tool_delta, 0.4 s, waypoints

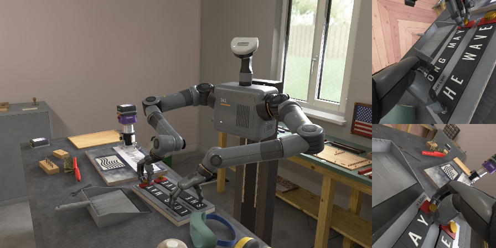R -177 623 1306, 0 100 0, -72 0 69, 19, tips 16 28 123, 25 63 124, 6 63 125, -14 43 56. L 8 630 1126, -2 100 -1, 99 3 16, 96, tips 17 9 122, 29 -106 123, 6 -107 125, -18 -107 121. Base. Camera 674, 0 27 96, 100 -1 0

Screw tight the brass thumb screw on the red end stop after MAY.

R501500501500500495502t500499500i500501500m500501500r500500500 L499502507497500500500t501499500m500502501 B500500500
